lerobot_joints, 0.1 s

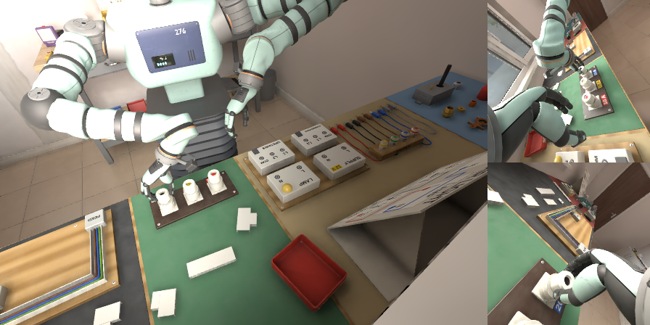R joints 83 33 -87 96 126 -142 -141, 450 -126 66, 0 -1 -100, 13 -99 1, 29, tips 13 18 104, 18 59 105, 3 59 105. L joints 98 77 -97 137 75 -43 54, 381 123 174, 1 0 -100, -61 79 -1, 43, tips 12 -12 104, 18 -68 105, 4 -68 105. Torso joints 266. Base. Camera 946 19 584, -71 13 -69, 27 96 -9
{"right_j1.pos": 82.8, "right_j2.pos": 32.6, "right_j3.pos": -87.3, "right_j4.pos": 95.9, "right_j5.pos": 125.5, "right_j6.pos": -141.8, "right_j7.pos": -140.8, "right_grip.pos": 36, "right_thumb_x.pos": 13.1, "right_thumb_y.pos": 17.7, "right_thumb_z.pos": 104.5, "right_index_x.pos": 17.5, "right_index_y.pos": 59.3, "right_index_z.pos": 105.4, "right_middle_x.pos": 3.1, "right_middle_y.pos": 58.7, "right_middle_z.pos": 104.9, "left_j1.pos": 97.8, "left_j2.pos": 76.9, "left_j3.pos": -97.5, "left_j4.pos": 137.1, "left_j5.pos": 74.7, "left_j6.pos": -43.2, "left_j7.pos": 54.1, "left_grip.pos": 54, "left_thumb_x.pos": 12.3, "left_thumb_y.pos": -11.6, "left_thumb_z.pos": 104.1, "left_index_x.pos": 17.6, "left_index_y.pos": -67.5, "left_index_z.pos": 105.1, "left_middle_x.pos": 3.5, "left_middle_y.pos": -67.6, "left_middle_z.pos": 104.8, "t1.pos": 265.8, "forward.pos": 0.0, "left.pos": 0.0, "turn_left.pos": 0.0}

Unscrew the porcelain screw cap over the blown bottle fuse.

{"right_j1.pos": 83.0, "right_j2.pos": 32.7, "right_j3.pos": -87.1, "right_j4.pos": 95.3, "right_j5.pos": 126.0, "right_j6.pos": -141.3, "right_j7.pos": -140.3, "right_grip.pos": 17, "right_thumb_x.pos": 14.1, "right_thumb_y.pos": 34.7, "right_thumb_z.pos": 100.5, "right_index_x.pos": 17.6, "right_index_y.pos": 48.3, "right_index_z.pos": 102.4, "right_middle_x.pos": 3.4, "right_middle_y.pos": 53.8, "right_middle_z.pos": 103.1, "left_j1.pos": 97.8, "left_j2.pos": 76.9, "left_j3.pos": -97.5, "left_j4.pos": 137.0, "left_j5.pos": 74.7, "left_j6.pos": -43.2, "left_j7.pos": 54.0, "left_grip.pos": 54, "left_thumb_x.pos": 12.4, "left_thumb_y.pos": -11.3, "left_thumb_z.pos": 104.1, "left_index_x.pos": 17.6, "left_index_y.pos": -67.7, "left_index_z.pos": 105.2, "left_middle_x.pos": 3.6, "left_middle_y.pos": -67.7, "left_middle_z.pos": 104.8, "t1.pos": 265.7, "forward.pos": -0.1, "left.pos": -0.1, "turn_left.pos": 0.0}
